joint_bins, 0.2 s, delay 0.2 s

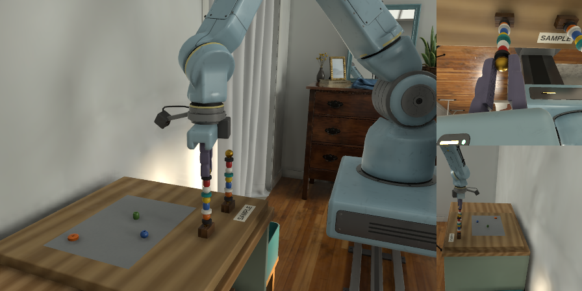R joints -18 33 27 118 -36 41 -142, 405 274 922, -1 0 -100, 25 -97 0, 16. Torso joints 529. Base. Camera 135 881 1144, 36 -89 -26, -92 -38 1

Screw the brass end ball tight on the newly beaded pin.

120 125 118 129 139 124 165 23 128 128 128 128
